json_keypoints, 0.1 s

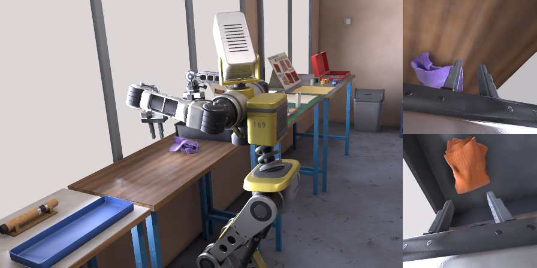R 484 -421 114, -1 0 -100, -100 5 1, 62. L 475 -40 106, -1 -11 -99, 99 16 -2, 30. Base. Camera -530 1356 614, 46 -84 -29, -88 -47 -7
{"right": {"points": [485.1, -420.6, 234.4, 525.5, -422.7, 114.2, 443.1, -418.9, 114.7]}, "left": {"points": [475.9, -26.8, 225.3, 499.8, -36.0, 105.4, 450.6, -44.1, 106.6]}, "base": [0.0, 0.0, 0.000]}

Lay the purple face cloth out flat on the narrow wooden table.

{"right": {"points": [499.4, -389.8, 234.2, 533.2, -398.0, 112.9, 456.0, -386.9, 115.7]}, "left": {"points": [475.6, -54.1, 219.0, 499.3, -66.9, 99.4, 450.9, -78.8, 101.5]}}
